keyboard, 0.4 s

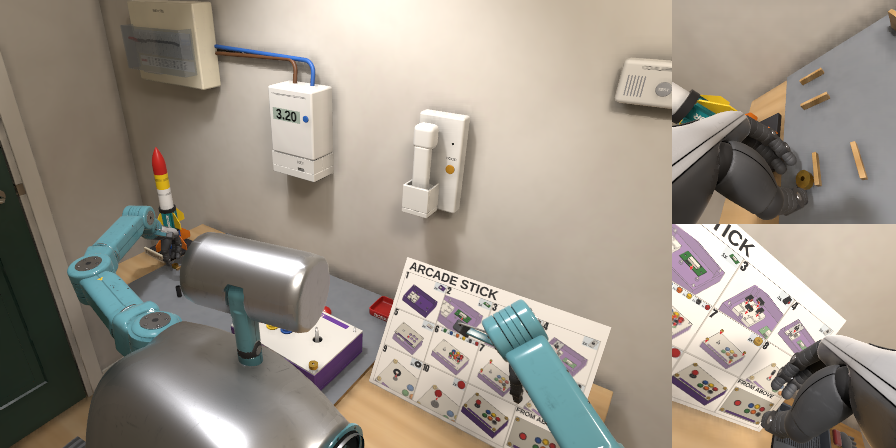R 318 639 604, 0 100 0, 80 -1 61, 25, tips 15 27 124, 24 67 126, 6 67 125. L -524 793 1297, -1 100 0, -15 0 -99, 27, tips 15 -26 125, 24 -68 125, 7 -68 125. Base. Camera 842, 0 46 89, 100 1 0

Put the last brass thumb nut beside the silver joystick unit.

R> x1 L> d5 f14 w2
